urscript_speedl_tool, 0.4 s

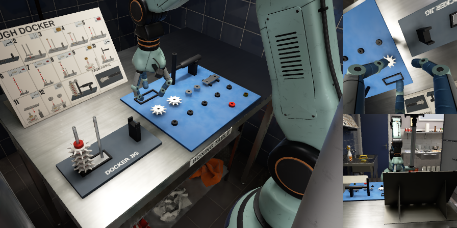R -49 465 656, 0 100 -1, -99 0 15, 56, tips 0 -36 147, 31 18 147, -31 18 146. Base. Camera 598, 3 65 76, 100 -4 0

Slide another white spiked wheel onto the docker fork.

speedl(in_tool([-0.101, -0.055, 0.134, 0.00, 0.00, 0.00]), a=5)
rq_move(155)
set_thumb([0.000, 0.000, 0.000])
set_index([0.000, 0.000, 0.000])
set_middle([0.000, 0.000, 0.000])
set_base([0.000, 0.000, 0.000])
